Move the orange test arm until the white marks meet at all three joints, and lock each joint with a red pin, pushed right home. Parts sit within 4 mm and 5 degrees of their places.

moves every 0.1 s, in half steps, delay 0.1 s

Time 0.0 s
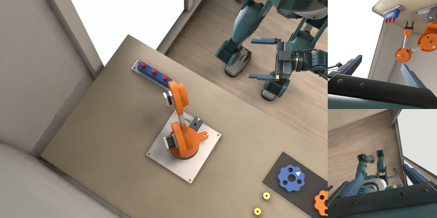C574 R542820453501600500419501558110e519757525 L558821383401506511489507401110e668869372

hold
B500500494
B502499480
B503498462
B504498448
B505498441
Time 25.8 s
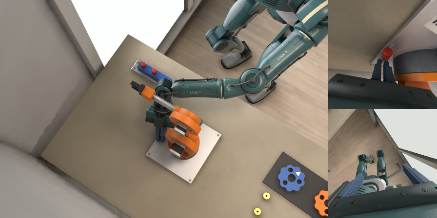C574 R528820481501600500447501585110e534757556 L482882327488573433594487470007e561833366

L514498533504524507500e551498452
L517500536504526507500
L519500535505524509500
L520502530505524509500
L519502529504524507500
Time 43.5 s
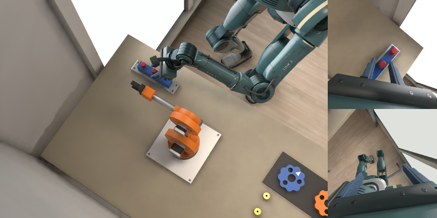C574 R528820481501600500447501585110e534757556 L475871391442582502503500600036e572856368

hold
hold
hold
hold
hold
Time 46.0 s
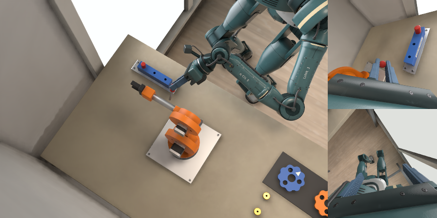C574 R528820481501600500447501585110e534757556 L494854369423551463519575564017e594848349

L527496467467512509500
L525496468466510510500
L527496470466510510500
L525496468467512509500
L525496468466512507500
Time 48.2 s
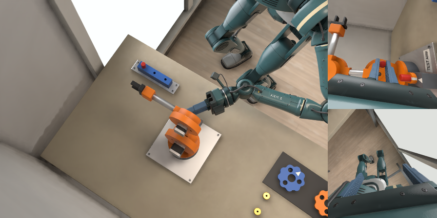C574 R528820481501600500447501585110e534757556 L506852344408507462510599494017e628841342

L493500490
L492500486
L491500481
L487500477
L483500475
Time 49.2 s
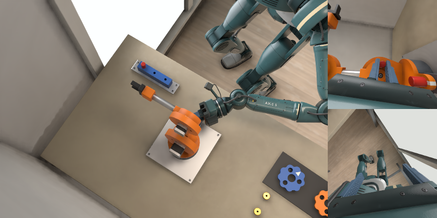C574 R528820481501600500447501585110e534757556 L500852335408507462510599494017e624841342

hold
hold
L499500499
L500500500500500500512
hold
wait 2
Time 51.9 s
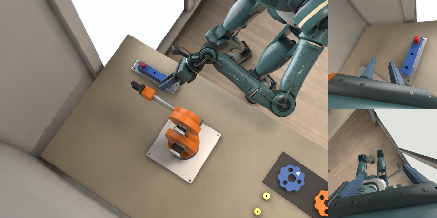C574 R528820481501600500447501585110e534757556 L484855373427561470519561577037e585846352

L471506546533490491500
L470506547536488491500
L470506547536488491500
L470506547534490493500
L471508546533490491500
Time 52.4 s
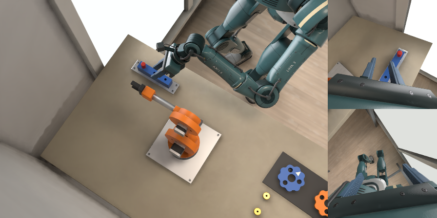C574 R528820481501600500447501585110e534757556 L476857386434574485513531594037e572848362

L473508544533490491500
L474508543530490494500
L478512532523492495500e482500522
L484516518513496496500
L491514505
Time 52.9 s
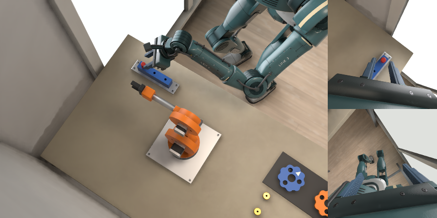C574 R528820481501600500447501585110e534757556 L469860397440580502506502600037e564848370

L496512504
L499506501
hold
hold
hold
hold
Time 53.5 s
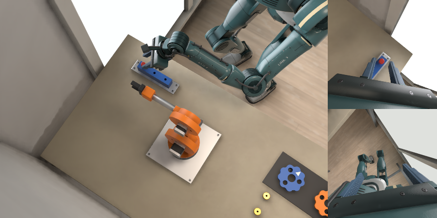C574 R528820481501600500447501585110e534757556 L467862398441581503505501600037e564849372

L494520500
L489540500503500500500
L487544501
L487534501
L492518500
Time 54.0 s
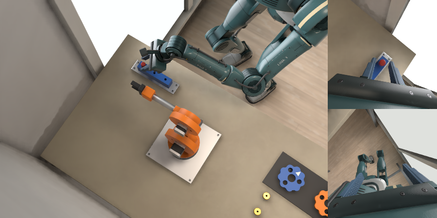C574 R528820481501600500447501585110e534757556 L465869398441581504505499600037e564851373

hold
hold
L500500500500500500464
hold
hold
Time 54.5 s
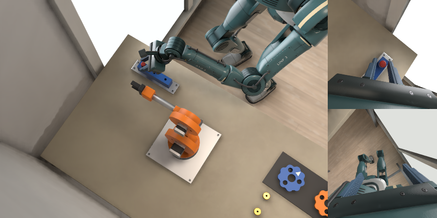C574 R528820481501600500447501585110e534757556 L464871398441581504505499600026e564852374

hold
hold
hold
L500496500
L500482500
L499466501
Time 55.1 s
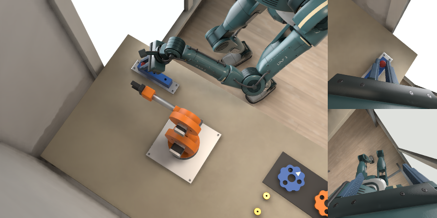C574 R528820481501600500447501585110e534757556 L464871398441581504505499600017e564852374

L499450501
L503440497499500501500
L516436485488500508500
L531440471480500513500
L543450461472498517500
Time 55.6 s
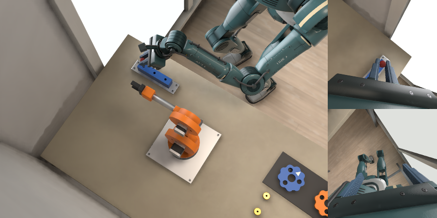C574 R528820481501600500447501585110e534757556 L465857397439579501505503600017e562846372

L548458458470498520500
L550464457470498520500
L548462455470498520500
L548462455470500520500
L550462457468500521500e555494457
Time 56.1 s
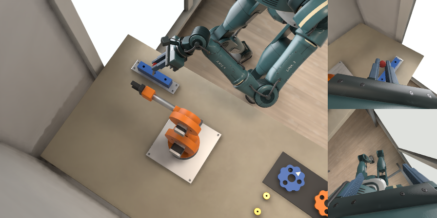C574 R528820481501600500447501585110e534757556 L478845386426564480501531595017e574846360

L550462457468498521500e558494460
L548460455468498521500e559494464
L548462455470498520500e564494466
L550462457470498520500e566494468
L550460457468498521500e570492470
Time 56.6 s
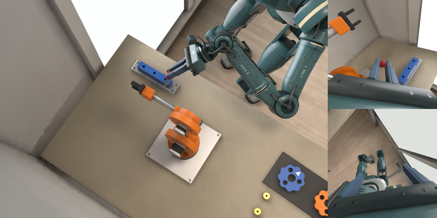C574 R528820481501600500447501585110e534757556 L492834374416539464491557582017e590845349

L550458457469500523500
L550458457469500523500
L550458457468498521500
L550460457468498521500
L550460457469498523500
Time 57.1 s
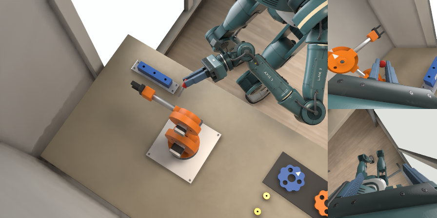C574 R528820481501600500447501585110e534757556 L506823362411509455477575562017e611842343

L550458457469498523500
L551458458470498520500
L551460458470498520500
L544464459471498519500
L524474461480500513500
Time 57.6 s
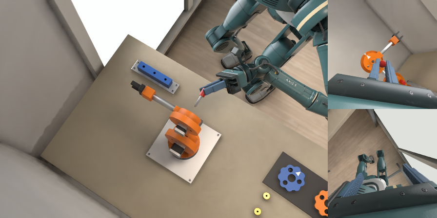C574 R528820481501600500447501585110e534757556 L520812351413478456460583538017e634836342

L504486463488500508500
L495494474
L494500484
hold
hold
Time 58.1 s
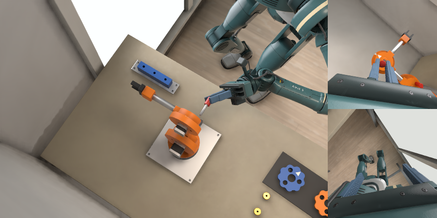C574 R528820481501600500447501585110e534757556 L522809343415468459454584529017e640833343

hold
L500500497499500501500
L499500493497502503500
L497500491
L495500491
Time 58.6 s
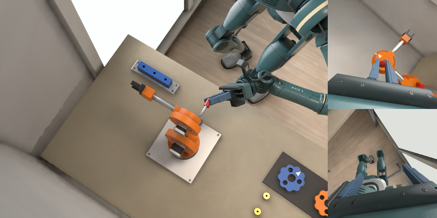C574 R528820481501600500447501585110e534757556 L522809342415466460453584529017e640833343

L495500491e496496498
L495500491e497492497
L495500491e496498498
L493500490
L491500487
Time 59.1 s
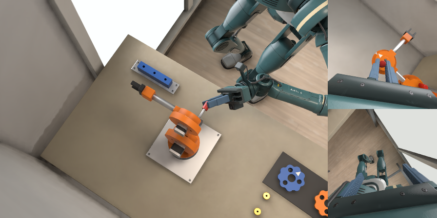C574 R528820481501600500447501585110e534757556 L520808339415466460453584529017e640833342

L489500483
L485500478
L483500475
L485500475
L487500480
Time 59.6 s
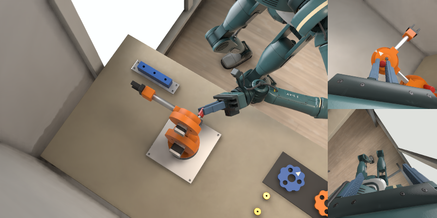C574 R528820481501600500447501585110e534757556 L517809334415466459453584529017e637834342

L491500484
L495500491
L496500493
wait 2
L499502499
hold
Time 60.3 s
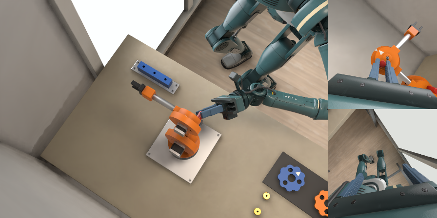C574 R528820481501600500447501585110e534757556 L515808332415466460453584529017e636835342

hold
hold
L500500500
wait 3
L500500500500500500511
hold
hold
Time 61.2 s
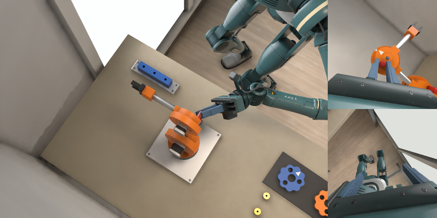C574 R528820481501600500447501585110e534757556 L515808332415466460453584529024e636835342

hold
L501500501500500500533
L511502509
L523504519
L537506534
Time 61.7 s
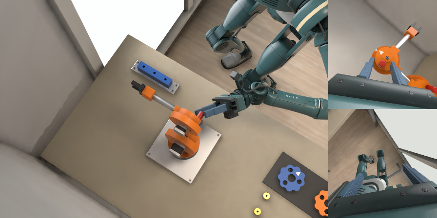C574 R528820481501600500447501585110e534757556 L517809333415466460453584529050e637835342

L546510544
L550510551
L552508553
L541506544
L529506531
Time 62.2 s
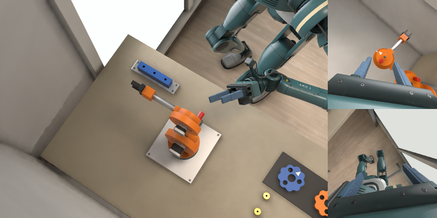C574 R528820481501600500447501585110e534757556 L530811346415466460453584529061e647829344

L514504515
hold
hold
hold
hold
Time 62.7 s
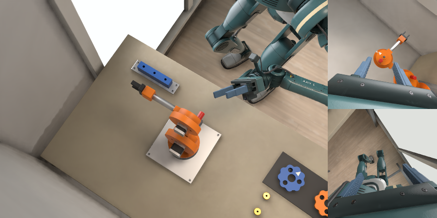C574 R528820481501600500447501585110e534757556 L532812349415466460453584529061e649827345

hold
hold
hold
hold
hold
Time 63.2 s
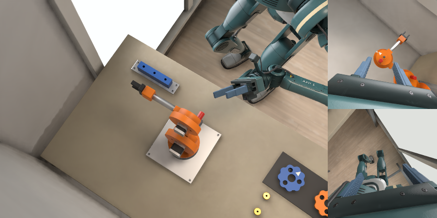C574 R528820481501600500447501585110e534757556 L532812348415466460453584529061e649827345

done
